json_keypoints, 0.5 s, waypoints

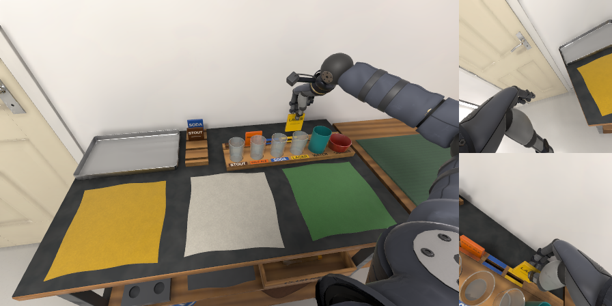R 545 -537 136, 0 0 -100, 94 -34 0, 3, tips 15 37 124, 24 56 125, 7 55 125, -10 42 56, -22 42 51. L 464 396 226, 0 0 -100, -100 0 0, 96, tips 15 12 123, 21 -106 124, 4 -106 125, -13 -107 122, -28 -104 102. Base. Head -29 43. Camera 122 -40 524, 64 -35 -68, -48 -88 0
{"right": {"points": [544.9, -537.1, 255.8, 533.9, -532.7, 135.8, 555.6, -540.6, 135.7], "thumb": [15.1, 37.4, 124.0], "index": [24.0, 55.5, 125.1], "middle": [7.1, 55.4, 125.0], "ring": [-9.9, 42.1, 56.1], "little": [-21.9, 42.1, 50.9]}, "left": {"points": [464.5, 395.7, 346.1, 406.5, 395.6, 226.1, 522.5, 395.6, 226.1], "thumb": [15.0, 12.0, 123.1], "index": [21.1, -105.7, 124.2], "middle": [4.0, -106.2, 125.3], "ring": [-12.6, -106.9, 121.5], "little": [-28.2, -104.4, 102.2]}, "base": [0.0, 0.0, 0.000], "head": [-0.501, 0.752]}

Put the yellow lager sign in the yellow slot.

{"right": {"points": [544.3, -537.6, 219.9, 534.8, -533.9, 99.9, 553.6, -540.7, 99.9], "thumb": [16.2, 52.6, 118.7], "index": [21.7, 47.6, 122.2], "middle": [6.1, 47.4, 121.3], "ring": [-10.4, 41.6, 56.7], "little": [-21.5, 42.1, 50.8]}, "left": {"points": [464.9, 395.8, 345.9, 406.8, 395.8, 225.9, 522.8, 395.8, 225.9]}, "head": [-0.500, 0.752]}
